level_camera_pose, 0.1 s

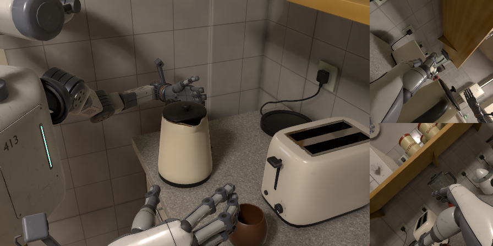R 4 333 379, 38 -1 92, 89 -28 -37, 96, tips 15 -12 123, 21 106 124, 4 106 125, -13 107 122, -28 104 102. L -15 461 939, -10 -18 -98, -99 11 8, 0, tips 64 -96 79, 23 -81 105, 5 -84 111, -14 -79 105, -31 -69 91. Camera 1548, 0 50 87, 100 1 0
R501583345538499592589472463096t500500500i500500500m500500500r500500500l500500500 L496615485490482402401511508000t500500500i500500500m500500500r500500500l500500500

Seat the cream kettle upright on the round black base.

L496620485
